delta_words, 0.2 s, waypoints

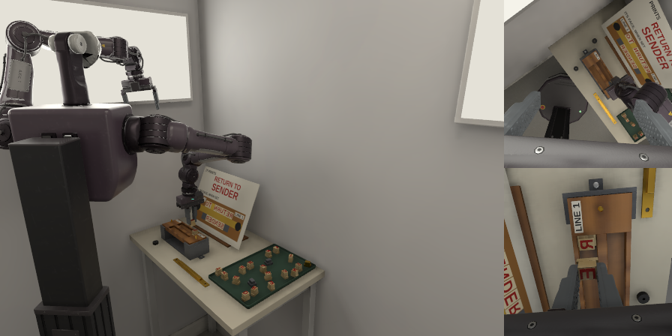R -272 607 1300, 0 100 0, -75 0 -66, 19. L -456 126 1364, 10 99 12, 99 -10 3, 110. Base. Camera 738, 0 28 96, 100 1 0

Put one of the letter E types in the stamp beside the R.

R down 8 close 9 L left 1 away 1
